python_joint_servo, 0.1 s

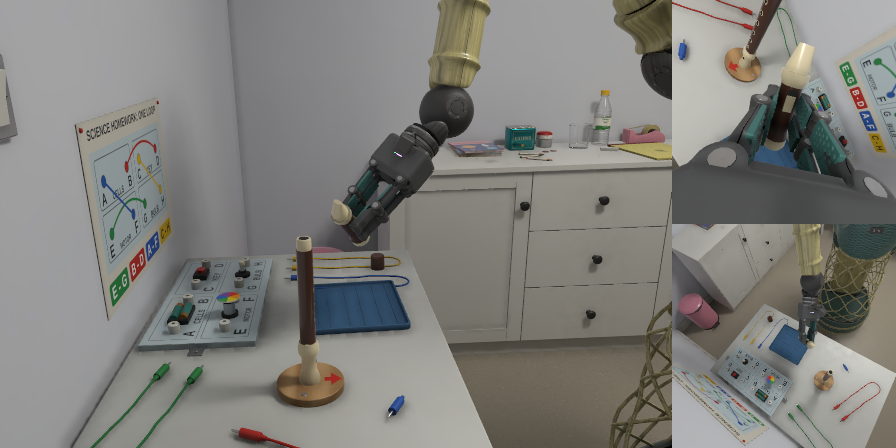R joints 141 12 6 125 5 31 133, 761 -210 201, 74 8 -67, 40 -85 34, 24. Torso joints 591. Camera 1090 575 465, -34 -89 -30, -93 36 -3
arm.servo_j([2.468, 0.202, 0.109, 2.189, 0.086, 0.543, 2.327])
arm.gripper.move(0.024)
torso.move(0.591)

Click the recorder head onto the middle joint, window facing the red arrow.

arm.servo_j([2.451, 0.180, 0.150, 2.198, 0.151, 0.710, 2.390])
arm.gripper.move(0.016)
